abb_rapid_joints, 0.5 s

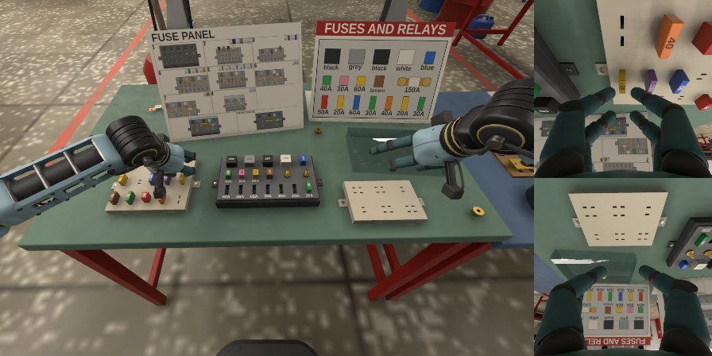R joints 65 80 -58 130 -111 77 138, 474 -295 170, 50 1 -87, -2 100 0, 41, tips 18 -29 131, 19 29 131, -19 66 131, -19 -66 131. L joints 57 56 -66 112 -132 75 145, 545 230 64, 50 1 -87, -1 100 0, 19, tips 19 18 131, 19 -18 131, -19 -18 131, -19 18 131. Torso joints 698. Base. Head 0 52. Camera 129 0 542, 62 0 -78, 0 -100 0
T_ROB_R: MoveAbsJ [64.5,80.4,-58.2,129.7,-111.1,77.2,138.2], vmax, fine, tool0;
T_ROB_R: g_MoveTo 41.2;
T_ROB_R: Set_thumb [18.1,-28.8,130.9];
T_ROB_R: Set_index [18.6,28.6,130.9];
T_ROB_R: Set_middle [-18.6,66.1,131.3];
T_ROB_R: Set_ring [-18.6,-66.3,131.3];
T_ROB_L: MoveAbsJ [57.1,56.2,-66.2,111.9,-132.3,74.6,145.1], vmax, fine, tool0;
T_ROB_L: g_MoveTo 19.0;
T_ROB_L: Set_thumb [18.9,17.6,131.2];
T_ROB_L: Set_index [18.6,-17.6,130.8];
T_ROB_L: Set_middle [-18.6,-17.5,130.6];
T_ROB_L: Set_ring [-18.6,17.7,131.0];
Set_torso [698.1];
Set_base [0.0,0.0,0.0];
Set_head [0.0,51.5];

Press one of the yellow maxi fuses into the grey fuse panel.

T_ROB_R: Set_thumb [18.2,-29.6,130.9];
T_ROB_R: Set_index [18.6,28.4,130.7];
T_ROB_R: Set_middle [-18.6,66.3,131.4];
T_ROB_R: Set_ring [-18.6,-66.0,131.4];
T_ROB_L: MoveAbsJ [56.0,55.8,-66.8,111.3,-133.8,73.6,145.5], vmax, fine, tool0;
T_ROB_L: Set_thumb [19.0,17.8,131.2];
T_ROB_L: Set_index [18.6,-18.0,130.7];
T_ROB_L: Set_middle [-18.6,-17.6,130.6];
T_ROB_L: Set_ring [-18.6,17.0,130.9];
Set_base [-0.1,-0.1,0.0];
